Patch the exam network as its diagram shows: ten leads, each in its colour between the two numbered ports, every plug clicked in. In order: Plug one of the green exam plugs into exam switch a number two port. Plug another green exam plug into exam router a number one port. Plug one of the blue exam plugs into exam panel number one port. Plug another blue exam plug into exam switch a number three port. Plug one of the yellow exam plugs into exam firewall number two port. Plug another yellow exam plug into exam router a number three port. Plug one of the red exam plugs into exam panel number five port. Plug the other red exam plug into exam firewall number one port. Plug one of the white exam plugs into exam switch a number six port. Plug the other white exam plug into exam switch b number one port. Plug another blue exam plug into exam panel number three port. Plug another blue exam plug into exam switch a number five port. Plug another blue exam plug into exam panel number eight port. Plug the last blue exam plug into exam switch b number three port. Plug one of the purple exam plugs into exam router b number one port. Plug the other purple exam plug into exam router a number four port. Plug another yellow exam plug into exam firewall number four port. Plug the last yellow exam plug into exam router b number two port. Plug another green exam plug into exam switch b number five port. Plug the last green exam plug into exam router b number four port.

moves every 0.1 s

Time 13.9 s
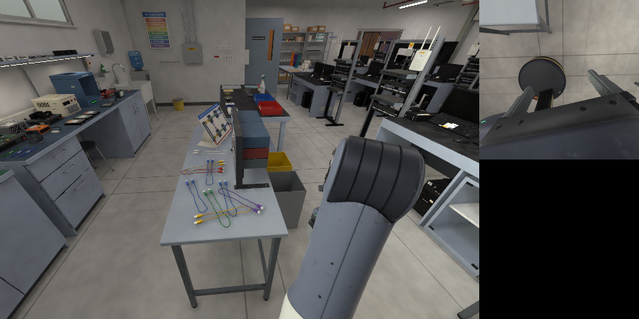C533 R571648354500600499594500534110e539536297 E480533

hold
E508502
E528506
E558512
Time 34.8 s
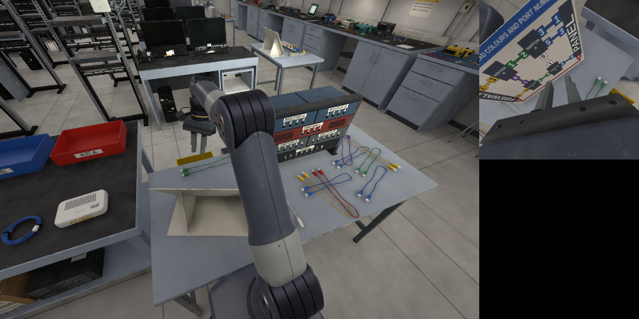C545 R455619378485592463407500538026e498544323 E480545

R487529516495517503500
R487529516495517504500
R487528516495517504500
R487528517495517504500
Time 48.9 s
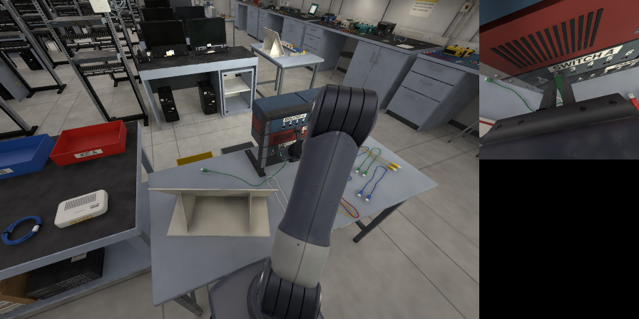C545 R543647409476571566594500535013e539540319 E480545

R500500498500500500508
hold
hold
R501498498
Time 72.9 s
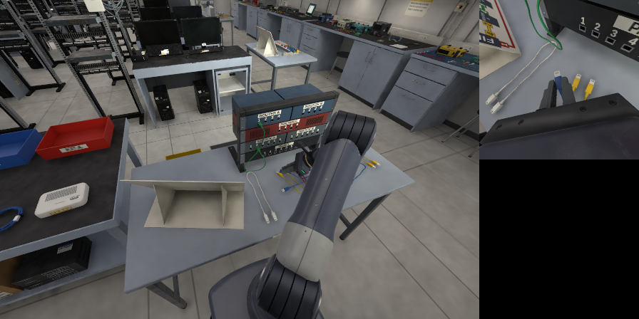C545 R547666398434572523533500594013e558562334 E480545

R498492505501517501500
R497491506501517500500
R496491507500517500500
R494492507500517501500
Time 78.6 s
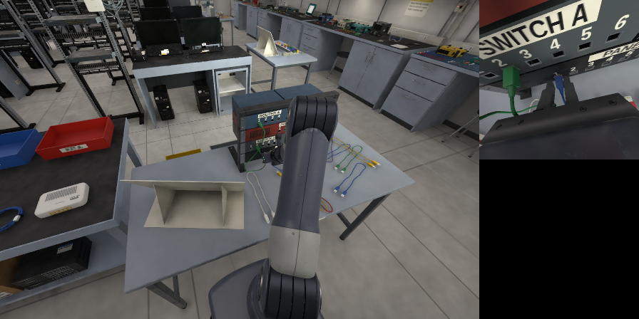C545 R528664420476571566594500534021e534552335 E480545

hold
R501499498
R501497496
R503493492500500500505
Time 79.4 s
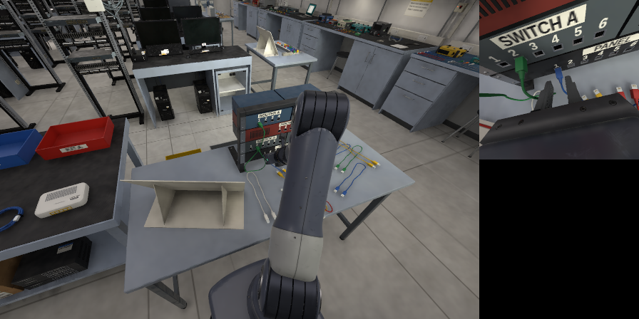C545 R531658413475571566594500535026e535546328 E480545

R511490469501491500500
R512494465501487501500
R512498463501484501500
R512501464501483500500
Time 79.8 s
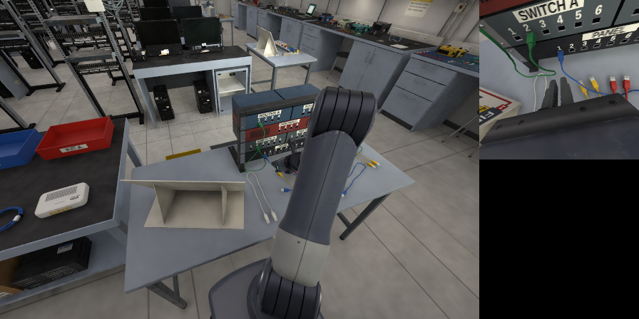C545 R536655398463570562586500551009e542542321 E480545

R512502469501482500500
R510504477500482501500
R509505486500482501500
R508506492500483500500
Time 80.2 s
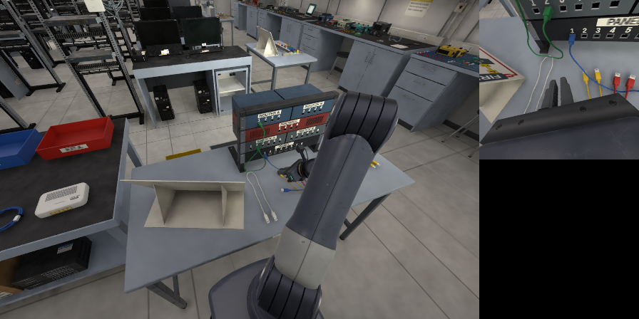C545 R541657388448569551569499572009e550544320 E480545

R507507494500483500500
R507507495500483500500
R507507496500483500500
R507507496500483500500
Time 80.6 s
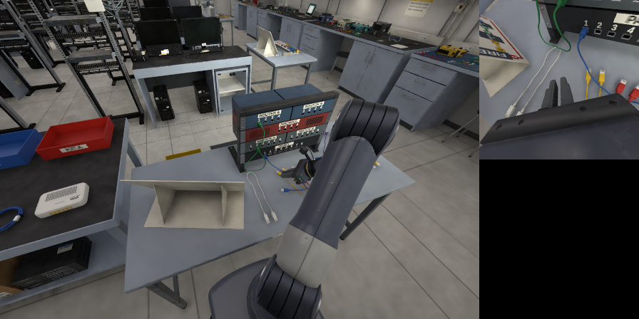C545 R544660386436569536548499588009e556550324 E480545

R508507495499482499500
R509507494499483499500
R510507494500483499500
R510507495500483499500
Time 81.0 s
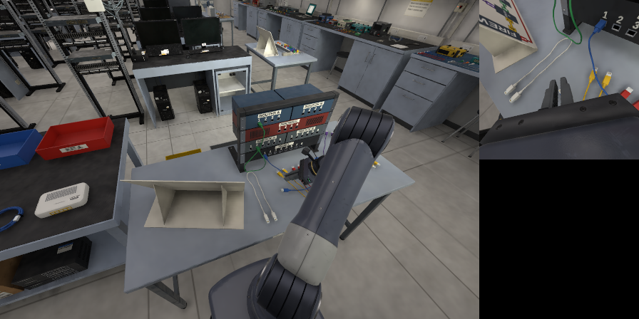C545 R548663383430569517524500597009e560557328 E480545

R511507495500482499500
R510506495499483499500
R509505495499486499500
R507504496500489499500
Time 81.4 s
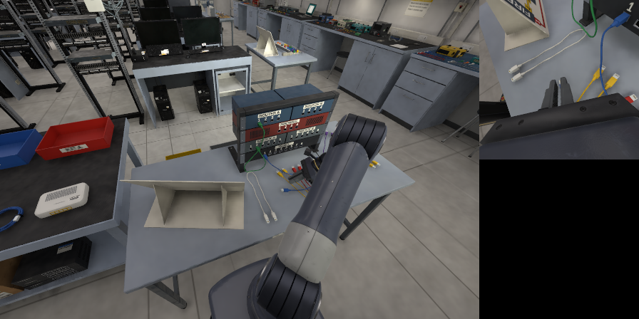C545 R553666382429570499499500600009e563564332 E480545

R505503497500492500500
R502501498500495500500
R500500499
hold
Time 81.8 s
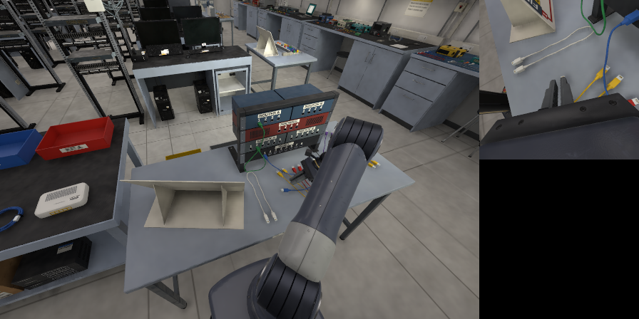C545 R554667381429571493491500600009e563566334 E480545

hold
R499503500500501500500
R498507500500502500500
R497512500500504499500
R495516500501505499517
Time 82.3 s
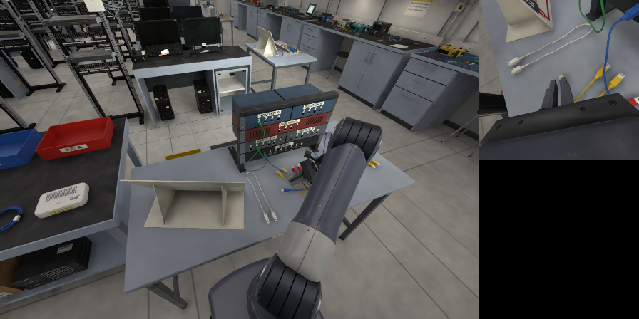C545 R553670381430571495494501600009e564567334 E480545

R495516500501504500500
R496515500500504500500
R498510499500503499500
R498505499
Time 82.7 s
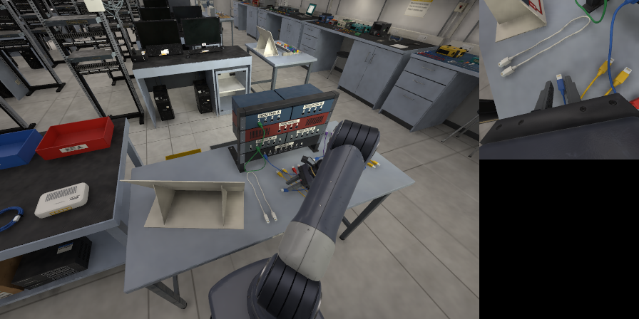C545 R552676381430571500500500600026e564570335 E480545

R499501500500501500500
hold
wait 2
R500500499
R500502499
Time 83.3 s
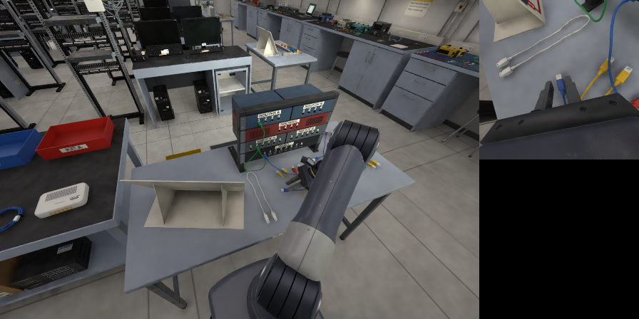C545 R552677381430571500500500600026e564570336 E480545

R499504499
R499505499501500500500
R499505499
R499505499
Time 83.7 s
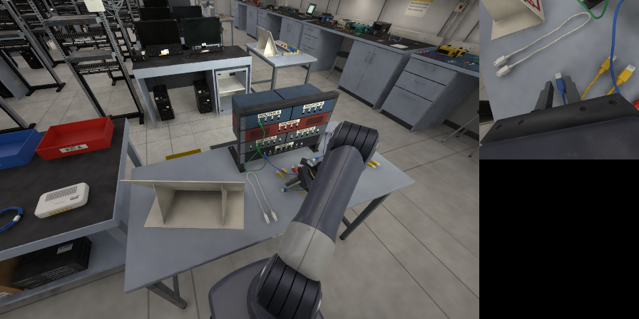C545 R551679381430571501500500600026e565571336 E480545

R499505500
R499504500
R499504499
R499504499
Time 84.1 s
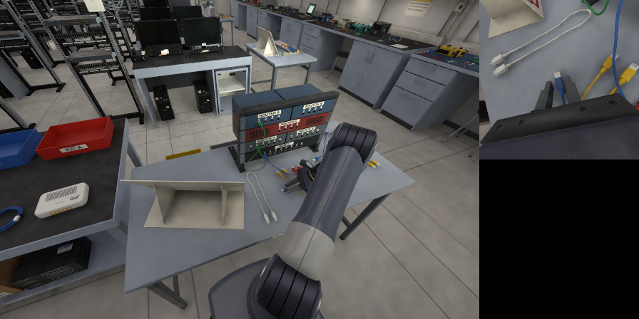C545 R551681381430571501500499600026e565573337 E480545

R499503499
hold
hold
R500500499500500500474
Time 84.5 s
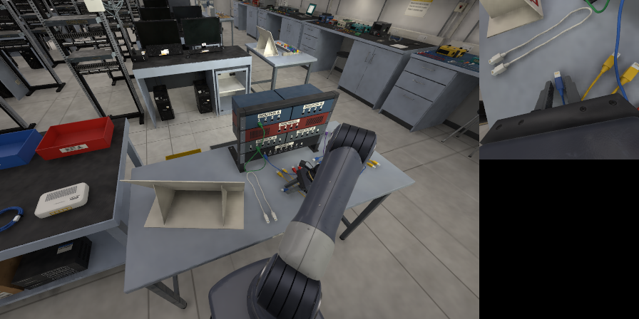C545 R551682381430571501500499600026e565573337 E480545

hold
hold
hold
R499499500
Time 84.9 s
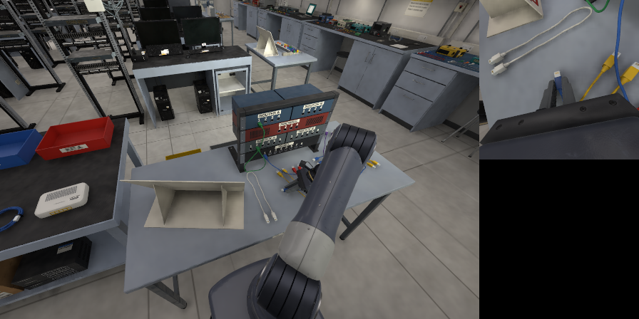C545 R551682381430571501500499600013e565573337 E480545

hold
hold
hold
R500496499
R500491499
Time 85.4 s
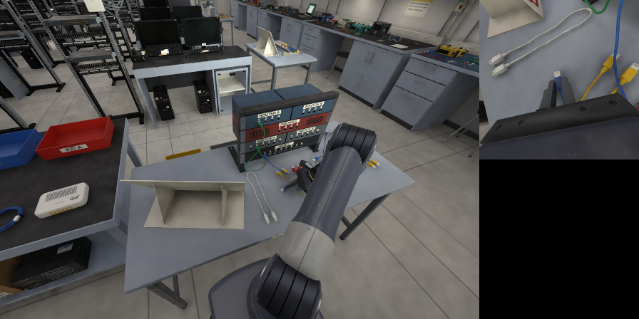C545 R551681381430571501500499600013e565573337 E480545

R499484499500501500500
R498478499500502500500
R497473499500506500500
R495471499500510500500
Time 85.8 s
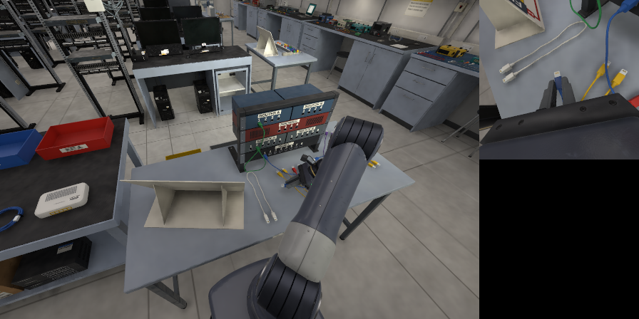C545 R550672381430571505507500600013e563566333 E480545

R493471498500514500500
R492471498500517500500
R492472498500518500500
R491473498500518501500
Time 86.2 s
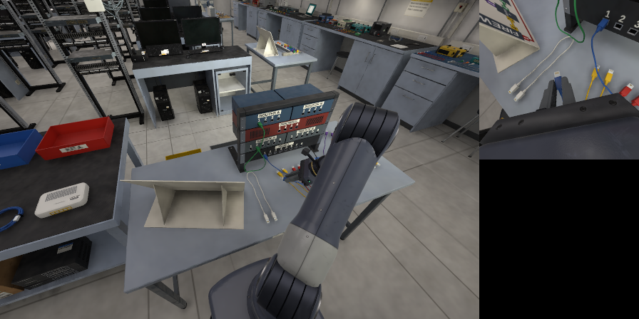C545 R547659381434571523532500595013e558552325 E480545

R491472498500518501500
R492472498500518500500
R492472498500518500500
R492474499500518500500
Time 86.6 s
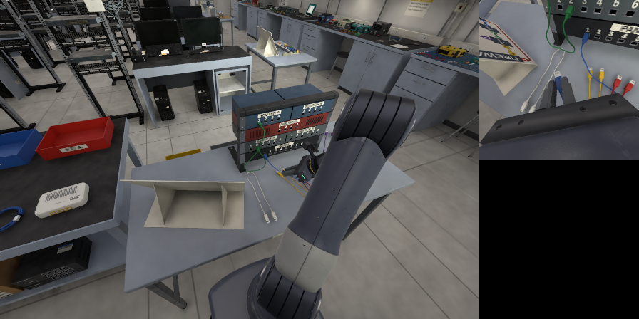C545 R543648380442571540557500582013e550541314 E480545

R491478501499518500500
R490482504499518500500
R488487511500518500500
R486492518500519499500
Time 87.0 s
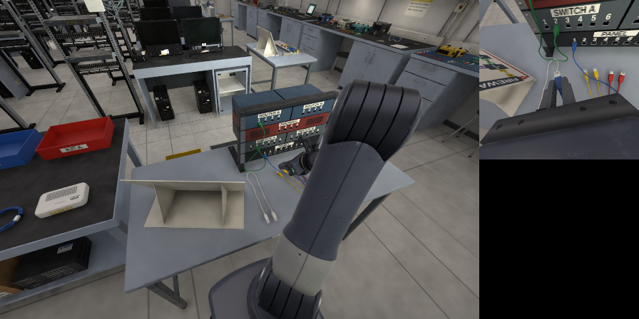C545 R539641384456572554578500563013e541533305 E480545

R485496526500518500500
R485498532501517501500
R486501536502516500500
R487503536502514500500
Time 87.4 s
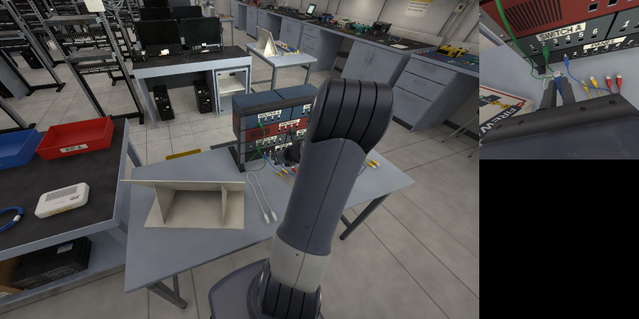C545 R532641398471571564591500542013e534533308 E480545

R488506534501510500500
R490508529501505500500
R492510523
R494510519500501500500
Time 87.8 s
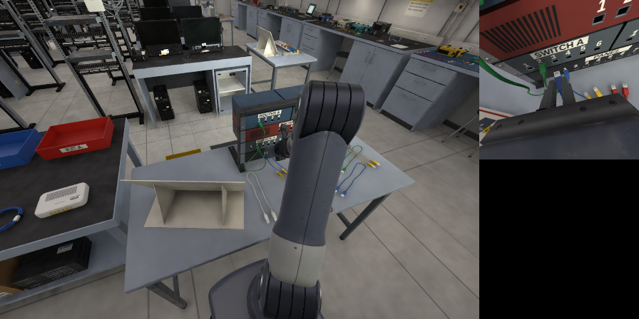C545 R528645410475571566594500535013e532538317 E480545

R495507514
R497504508
hold
R500499500
hold
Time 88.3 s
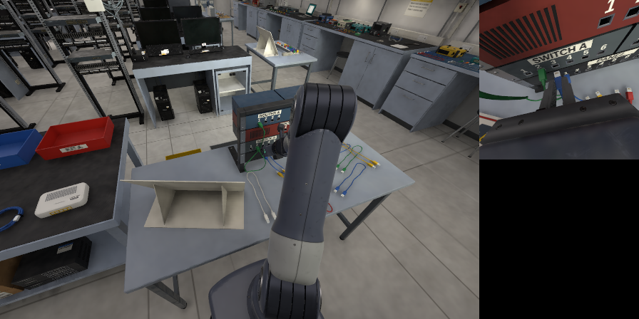C545 R527647413476571566594500535013e531540321 E480545

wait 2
R499499501
R499500503
R498500504
R498500504
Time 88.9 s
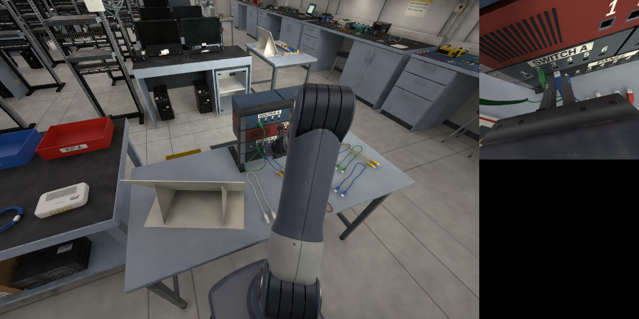C545 R526647414476571566594500535013e531541321 E480545

R498499504
R498499504
R499499503
R499500503
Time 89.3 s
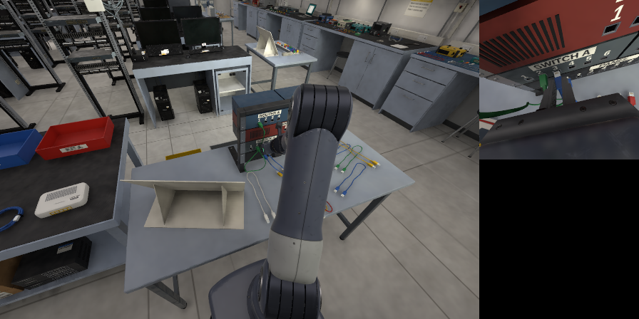C545 R526647416476571566594500535013e531541322 E480545

R499499503
R498499504
R498499504
R498499505
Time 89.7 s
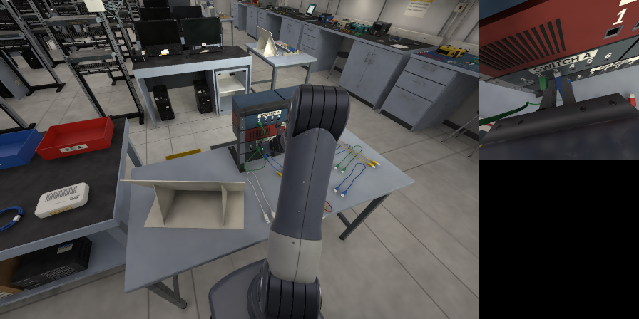C545 R525647418476571566594500535013e530542323 E480545

R498499506
R497499506
R497499507
R497499508
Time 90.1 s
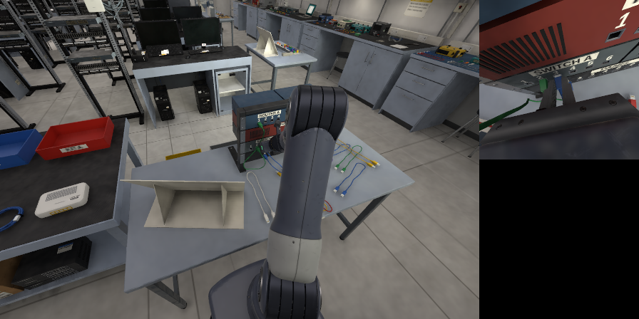C545 R524647419476572566594500535013e530542325 E480545

R496499509
R497499508
R496499509
R500500501500500500500
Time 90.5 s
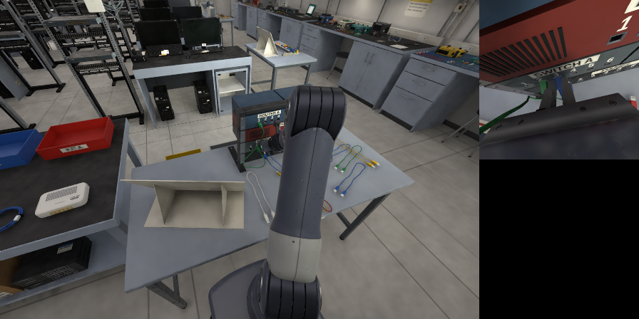C545 R524647420476572565594500534013e530543325 E480545

R500500501501500500500
hold
hold
hold
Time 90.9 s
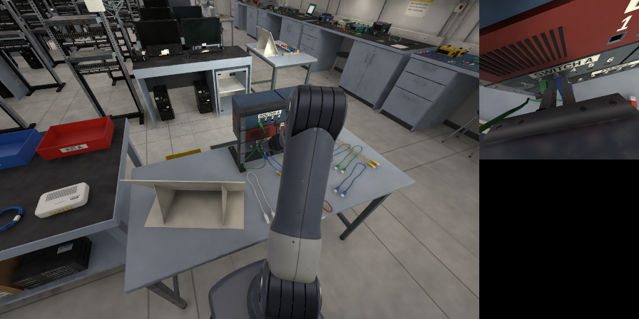C545 R524647420476572566594500534013e530543325 E480545

hold
R500499500501499501500
R500499499
R500499498501500500500
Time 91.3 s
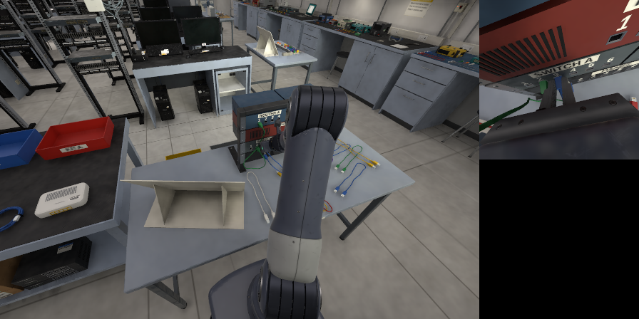C545 R524647419475571566594500535013e530543324 E480545

hold
hold
hold
hold
R500499498500500500514
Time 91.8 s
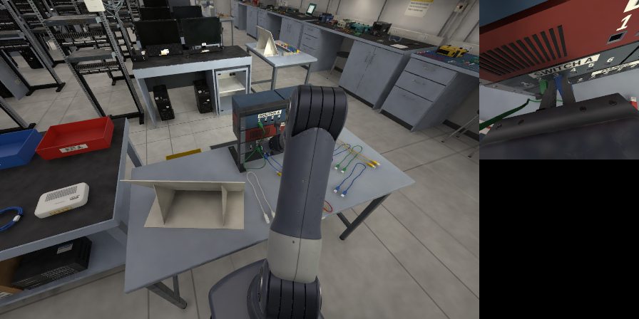C545 R524647419476571566594500535014e530543324 E480545

R500499498500500500508
hold
hold
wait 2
R501498498
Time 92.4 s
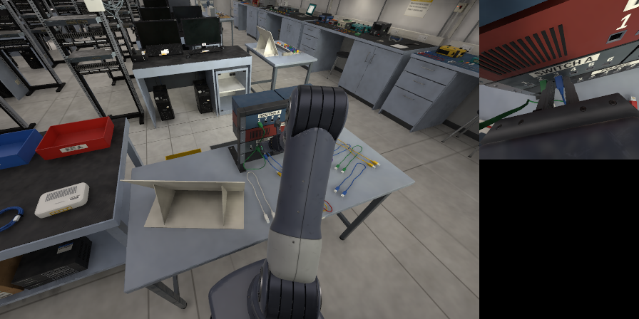C545 R524647419476571566594500535021e530542324 E480545

R502496496
R503493492500500500505
R505488487
R508486483
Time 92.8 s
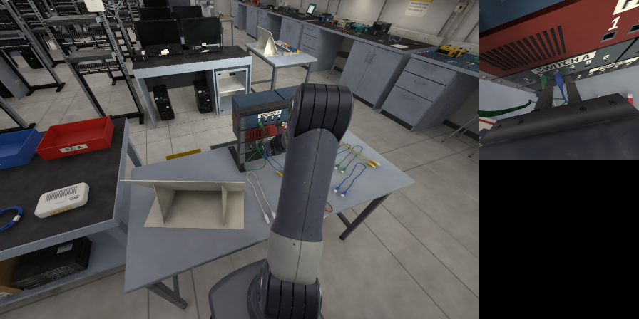C545 R526644416476571566594500535026e531540320 E480545

R511487482500499500500
R517493484500497500483
R524503488499495500500
R529517492499493500500
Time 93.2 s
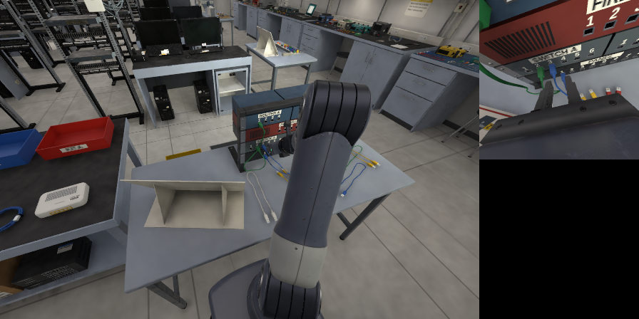C545 R533641410473571565592500538026e534537316 E480545

R531528496499492500500
R534535499499491500500
R533538500499492499500
R530539501500494500500
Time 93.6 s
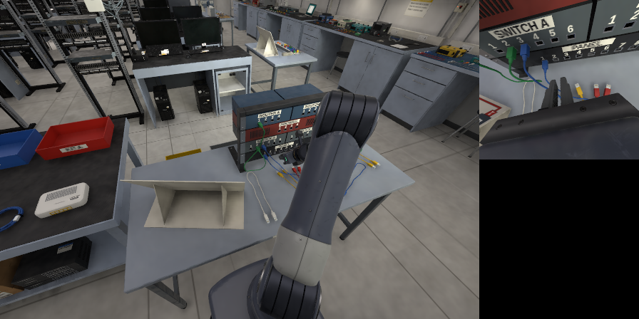C545 R547656409465572560587500550009e546547325 E480545

R526536502501496501500
R520527502502498501500
R513517501501499500500
R507509500
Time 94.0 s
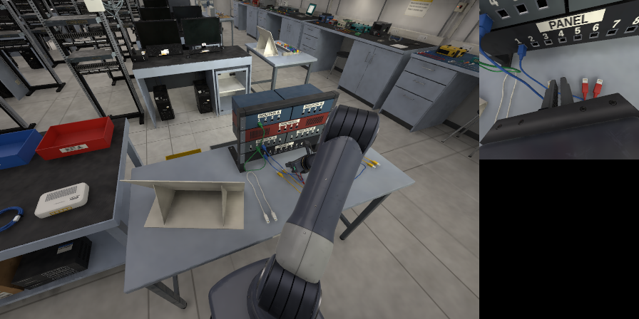C545 R556668410462571559584501554009e555558331 E480545

R502503500
R500501500500500500500
hold
R500499499
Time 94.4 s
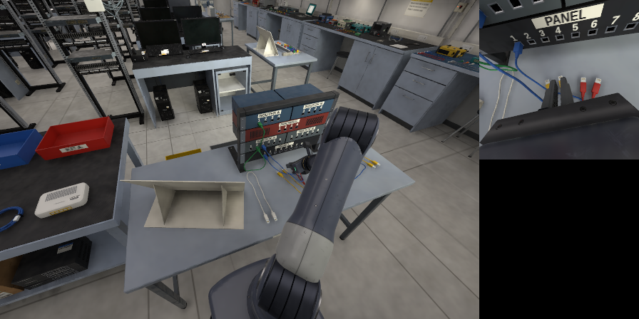C545 R557669410462571559584501554009e556559332 E480545

R500501499
R499505500
R498511501501500500517
R498515502
